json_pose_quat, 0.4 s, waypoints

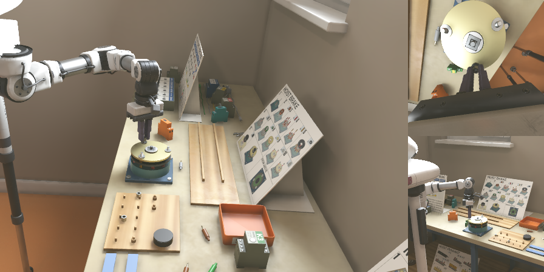R 657 -61 105, 0 0 -100, -81 -59 0, 12. Base. Camera 692 -1167 684, 13 88 -45, 99 -9 11
{"arm": {"position": [0.657, -0.061, 0.105], "rotation": [0.002, 0.890, -0.455, 0.000], "gripper": 0.012}, "base": [0.000, 0.000, 0.000]}

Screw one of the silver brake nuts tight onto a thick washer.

{"arm": {"position": [0.658, -0.061, 0.103], "rotation": [0.003, 0.890, -0.455, 0.001], "gripper": 0.024}}
